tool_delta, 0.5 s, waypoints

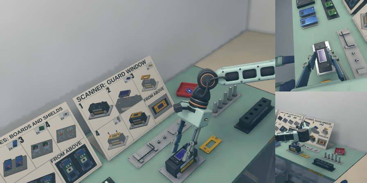R 44 705 588, -41 85 -34, -64 -1 77, 44. Camera 793, -9 57 81, 99 16 0

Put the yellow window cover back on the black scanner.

R504499472493495514540
